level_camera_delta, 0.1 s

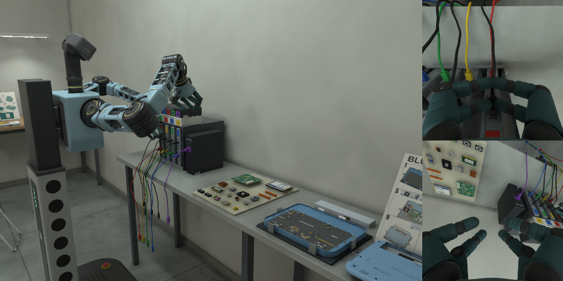R -82 200 1378, 28 85 45, -85 0 53, 36, tips 19 -26 111, 19 26 111, -19 18 131, -19 -19 131. L -309 431 1771, 18 98 13, -61 0 79, 0, tips 19 5 108, 19 -6 108, -19 -9 107, -19 9 108. Base. Camera 1324, 0 24 97, 100 1 0

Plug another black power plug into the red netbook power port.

R503502502500500500501t500500500i500500500m500500500r500500500 L509500507499500501500t500485484i500521475m500521477r500479476 B500500500
